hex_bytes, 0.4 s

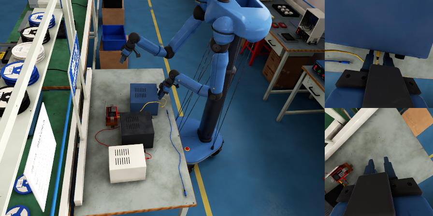R -196 1084 1628, -36 92 13, 35 0 94, 30. L 94 1290 1487, -39 92 -3, -9 0 100, 30. Base. Camera 1352, 6 69 72, 100 -9 0

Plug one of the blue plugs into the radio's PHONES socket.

800800800800800800AD57D47F962F800800800ADE800800800
